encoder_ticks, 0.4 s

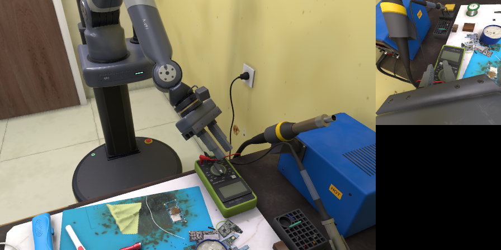R joints -10 59 81 -71 -17 -126, 685 171 102, 63 39 -67, 53 -85 1, 25. Torso joints 528. Camera 1131 -94 541, -76 30 -58, 37 93 -1
1937,2719,2968,1242,1850,617,25,528

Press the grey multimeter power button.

1995,2617,3123,1291,1743,482,79,527
